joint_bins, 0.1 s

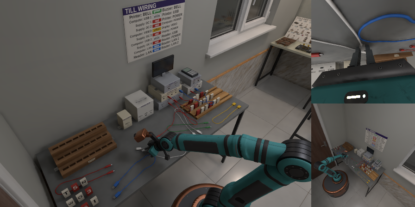R joints -36 -21 140 14 20 -19, 436 295 818, 49 46 -74, -68 73 0, 16. Camera -261 519 1807, 71 -29 -64, -38 -93 0

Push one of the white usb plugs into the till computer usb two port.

129 125 125 129 133 127 0
